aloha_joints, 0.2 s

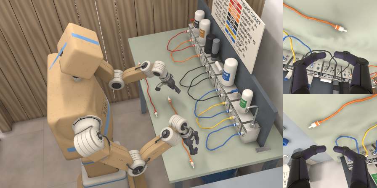R joints 28 0 -13 95 -20 -98 -31, 508 -204 103, 42 -5 -91, 42 90 14, 17, tips 0 -17 130, 0 16 131. L joints 28 -1 -13 94 -24 -98 -28, 508 196 103, 42 6 -91, -42 90 -13, 18, tips 0 18 130, 0 -17 130. Torso joints 600. Base. Camera 156 -967 1428, 9 66 -74, 98 -20 -7
[0.488, -0.010, -0.224, 1.639, -0.419, -1.711, -0.482, 0.14, 0.000, 0.018, 0.130, 0.000, -0.017, 0.130, 0.481, -0.004, -0.231, 1.653, -0.347, -1.716, -0.543, 0.13, 0.000, -0.017, 0.130, 0.000, 0.016, 0.131, 0.600, 0.000, 0.000, 0.000]

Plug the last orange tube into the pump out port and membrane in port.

[0.488, -0.010, -0.221, 1.636, -0.420, -1.709, -0.484, 0.14, 0.000, 0.018, 0.130, 0.000, -0.017, 0.130, 0.484, -0.004, -0.234, 1.648, -0.347, -1.715, -0.542, 0.13, 0.000, -0.017, 0.130, 0.000, 0.016, 0.130, 0.600, -0.008, -0.009, -0.001]
